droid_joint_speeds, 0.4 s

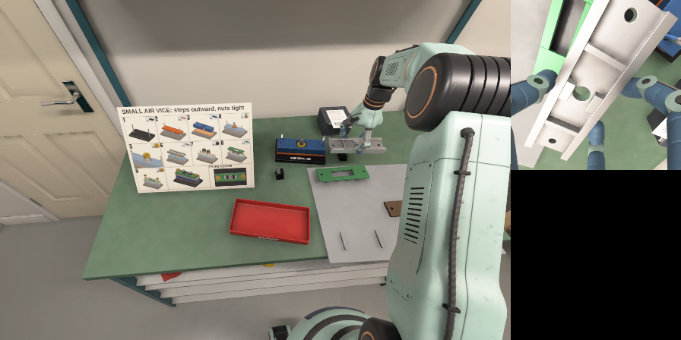R joints 19 44 70 2 61 -15, 585 -200 135, 0 0 -100, 100 -9 0, 62, tips 0 -49 147, 29 18 146, -29 18 145. Torso joints 315. Base. Head -5 52. Camera 44 203 700, 61 -5 -79, -9 -100 0

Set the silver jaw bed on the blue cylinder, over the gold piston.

[-0.34, 0.17, -0.36, -0.05, 0.18, 0.47, 0.67, 0.000, 0.000, 0.000, 0.000, 0.000, 0.000, 0.000, 0.000, 0.000, 0.000, 0.000, 0.000, 0.000, 0.00, 0.00]
